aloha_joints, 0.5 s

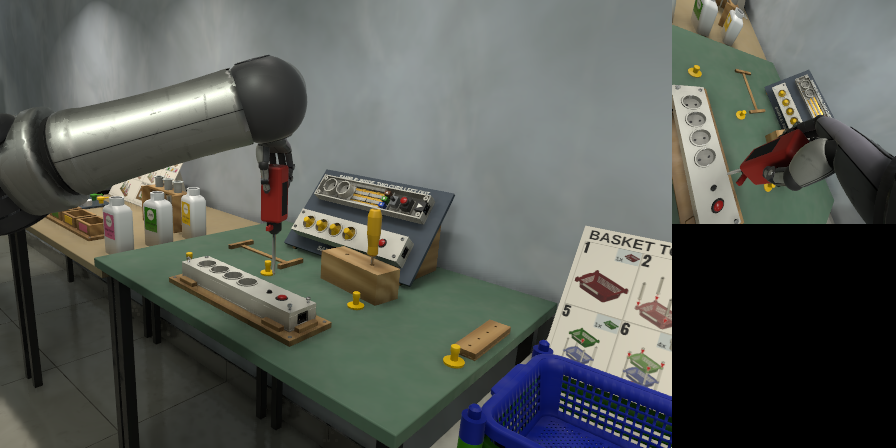R joints 123 56 66 102 -93 -59 36, 553 -167 258, 0 0 -100, 98 21 0, 37, tips 11 18 104, 17 69 107, 3 67 106, -11 68 102. Torso joints 763. Base. Camera -215 -688 433, 87 43 -26, 45 -89 5
[2.148, 0.976, 1.157, 1.788, -1.622, -1.033, 0.634, 0.46, 0.011, 0.018, 0.104, 0.017, 0.069, 0.107, 0.003, 0.067, 0.106, -0.011, 0.068, 0.102, 0.763, 0.000, 0.000, 0.000]

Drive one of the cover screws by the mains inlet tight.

[2.190, 1.254, 1.140, 1.811, -1.576, -1.077, 0.356, 0.28, 0.011, 0.040, 0.098, 0.018, 0.068, 0.107, 0.004, 0.051, 0.101, -0.010, 0.064, 0.102, 0.764, 0.000, 0.000, 0.000]
